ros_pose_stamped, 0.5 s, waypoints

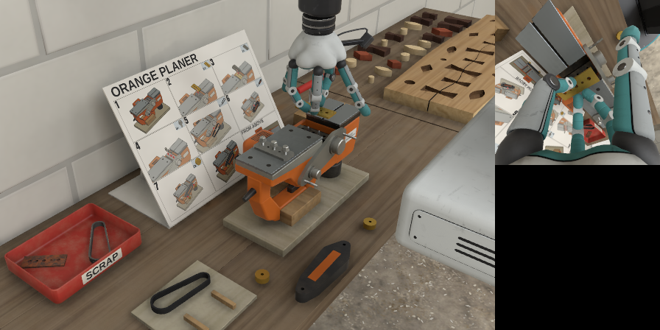R 501 -156 219, -1 -3 -100, 0 100 -3, 18, tips 0 -17 147, 95 -31 143, 8 15 147, -9 15 146, -89 -29 145. Base. Camera -1 673 698, 53 -65 -54, -78 -63 0
pose: {position: {x: 0.5009, y: -0.1558, z: 0.2190}, orientation: {x: -0.002, y: -1.000, z: 0.013, w: 0.004}}
gripper: {position: 0.0182}
thumb: {thumb_x: 0.0000, thumb_y: -0.0170, thumb_z: 0.1469}
index: {index_x: 0.0948, index_y: -0.0307, index_z: 0.1433}
middle: {middle_x: 0.0084, middle_y: 0.0146, middle_z: 0.1468}
ring: {ring_x: -0.0093, ring_y: 0.0149, ring_z: 0.1462}
little: {little_x: -0.0893, little_y: -0.0293, little_z: 0.1451}
base: {forward: 0.0000, left: 0.0000, turn_left: 0.000}

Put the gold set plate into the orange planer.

pose: {position: {x: 0.4998, y: -0.1528, z: 0.1845}, orientation: {x: -0.002, y: -1.000, z: 0.007, w: 0.004}}
gripper: {position: 0.0035}
thumb: {thumb_x: 0.0000, thumb_y: -0.0094, thumb_z: 0.1426}
index: {index_x: 0.0993, index_y: -0.0321, index_z: 0.1400}
middle: {middle_x: 0.0060, middle_y: 0.0081, middle_z: 0.1435}
ring: {ring_x: -0.0071, ring_y: 0.0092, ring_z: 0.1434}
little: {little_x: -0.0890, little_y: -0.0293, little_z: 0.1452}
base: {forward: 0.0001, left: 0.0000, turn_left: 0.000}
